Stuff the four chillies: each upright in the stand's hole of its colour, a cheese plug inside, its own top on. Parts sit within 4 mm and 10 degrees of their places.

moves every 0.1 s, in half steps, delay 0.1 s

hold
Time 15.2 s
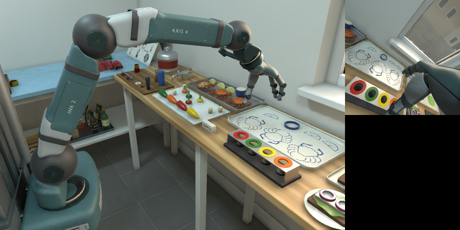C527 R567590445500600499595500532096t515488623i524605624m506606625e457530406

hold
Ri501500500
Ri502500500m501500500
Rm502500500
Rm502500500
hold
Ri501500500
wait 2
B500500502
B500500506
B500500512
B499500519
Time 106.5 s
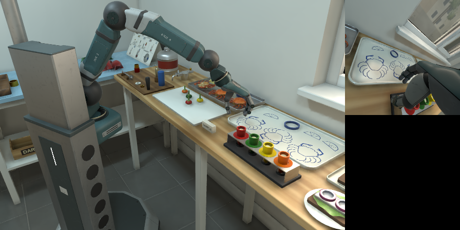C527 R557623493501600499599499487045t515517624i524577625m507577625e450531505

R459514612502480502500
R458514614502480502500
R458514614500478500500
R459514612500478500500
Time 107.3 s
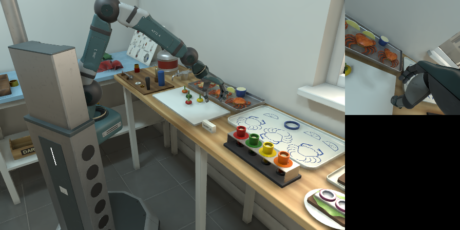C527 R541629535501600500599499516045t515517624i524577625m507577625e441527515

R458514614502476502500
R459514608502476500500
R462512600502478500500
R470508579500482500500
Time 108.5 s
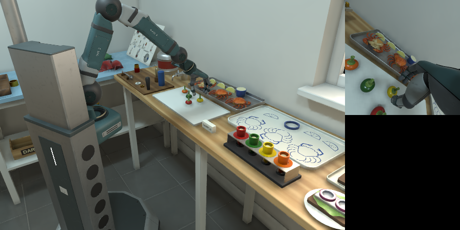C527 R529636566500600500592500539041t515518624i524574625m506575625e440528524

R500540500t500504500i500496500m500495500
R500520500t500504500i500496500m500495500
Ri500496500m500495500
Rt500504500i500496500m500495500
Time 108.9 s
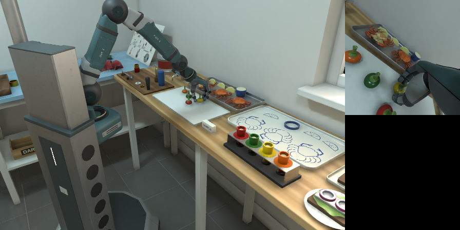C527 R529643566500600500592500539030t515523624i524568625m506569625e445530526

Rt500499500i500496500m500499500
Ri500496500m500501500
Rt500503499i499500500m500498499
Rt500506499m500497499
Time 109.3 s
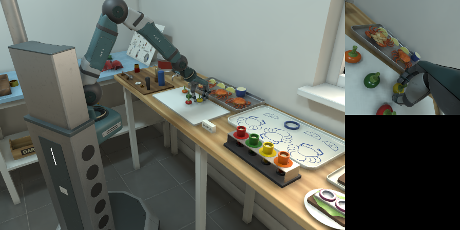C527 R529643566500600500592500539030t515522624i524566625m506568625e445530526

hold
R500498500i500499500
R500492498
R503476488500502500500i500498499
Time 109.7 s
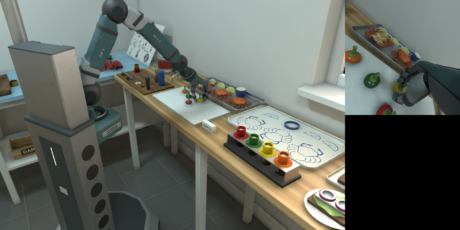C527 R529642566500600500592500539028t515524624i524567626m506567625e445530526

R509460475500506500500
R519454446500512500500
R530456419500518500500
R538462400500522500500
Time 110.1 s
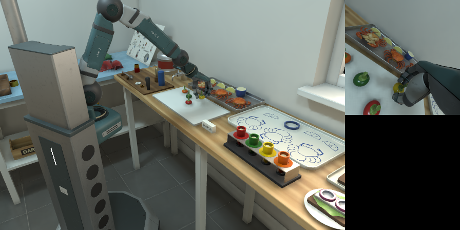C527 R532635559500600500594500534028t515524624i524567625m506567625e441528523

R539468394500524500500
R539474390500524500500
R539476388500524500500
R542478386500524500500
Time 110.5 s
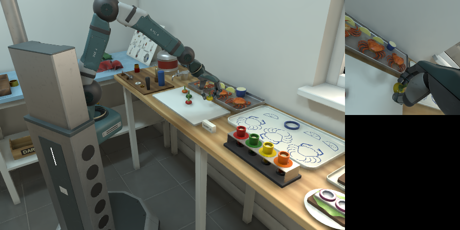C527 R540628538500600500598500517028t515524624i524567625m506567625e440527517

R542480386498524500500
R540482386498522500500
R540484386498522500500
R540484386500522500500
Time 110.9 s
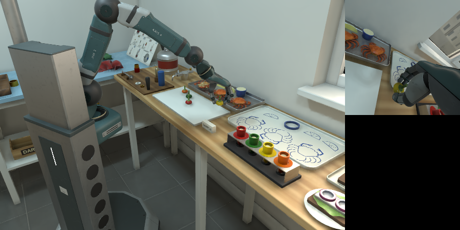C527 R548624516500600500600500501028t515524624i524567625m506567625e442527511

R540486386500522500500
R540486386500522500500
R540488386498520500500
R540490386498518500500
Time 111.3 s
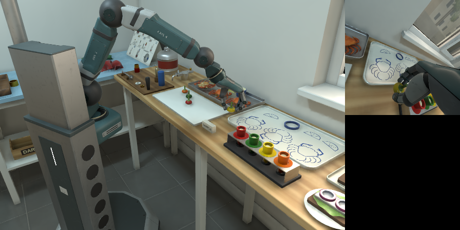C527 R557621490500600500599500484028t515524624i524567625m506567625e449531504

R538490386498518500500
R537492388500518498500
R539492388500518498500
R540496386500516500500
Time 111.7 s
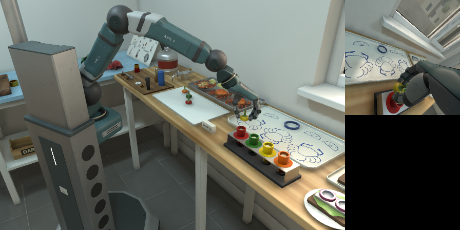C527 R564620471500600500596500472028t515524624i524567625m506567625e455535498

R537498388498516500500
R535502395498514498500
R532506403498512498500
R527510425498510500500
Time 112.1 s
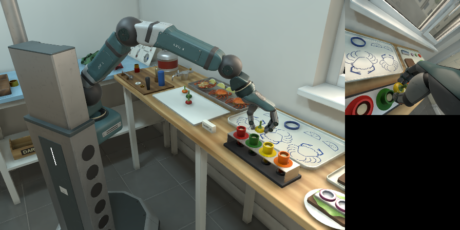C527 R572619449500600500593500462028t515524624i524567625m506567625e463543489

R519512446500506500500
R507506473
R501502488
R498498498498500498500
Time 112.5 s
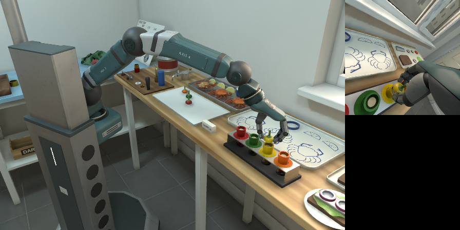C527 R575621439499600500591501459028t515524624i524567625m506567625e468551483

R500500500
hold
R500502500
R502510500
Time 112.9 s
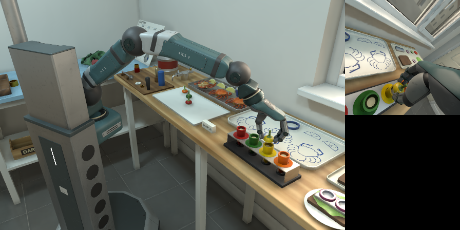C527 R575621439500600500591500459028t515524624i524567625m506567625e468550484

R502520500
R504524500
R502518500
R500510500
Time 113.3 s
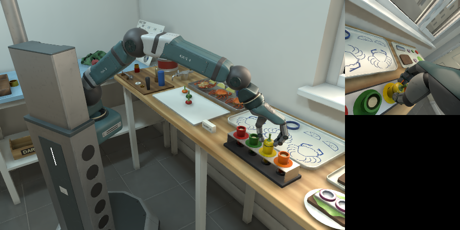C527 R576625439500600500591500459028t515524624i524567625m506567625e469552483

hold
hold
hold
R500498500t500502500i500499500m500498500
Rt500501500i500499500m500499500
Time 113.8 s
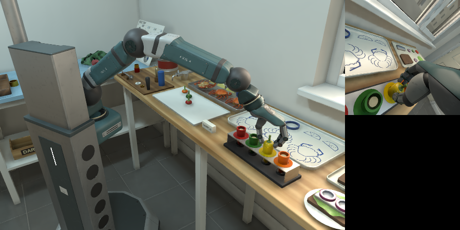C527 R575626439500600500591500459028t515524624i524567625m506567625e469552483

Rt500498500i500502500m500502500
R500498502t500496500i500505500m500505500
R500494502t500492500i500509500m500510500
R500488504t500494500
